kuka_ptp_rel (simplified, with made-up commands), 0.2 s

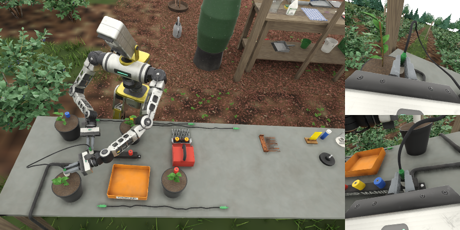R joints 28 27 -54 107 -2 -44 45, 519 -18 79, 82 43 -37, 46 -89 -1, 12. L joints 62 7 -49 38 119 -27 -76, 725 1 179, 67 -73 -14, -74 -67 0, 12. Torso joints 419. Base. Camera 1066 604 1295, -63 -16 -76, -35 93 9

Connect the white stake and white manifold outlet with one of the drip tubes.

R: PTP_REL {A1 -1.04, A2 0.25, A3 0.95, A4 2.78, A5 -2.81, A6 0.29, A7 0.68}
R: GRIP(0.1)
L: PTP_REL {A1 -0.42, A2 3.80, A3 -3.96, A4 8.12, A5 1.48, A6 3.24, A7 4.29}
L: GRIP(0.1)
SET_torso({t1 -1.8})
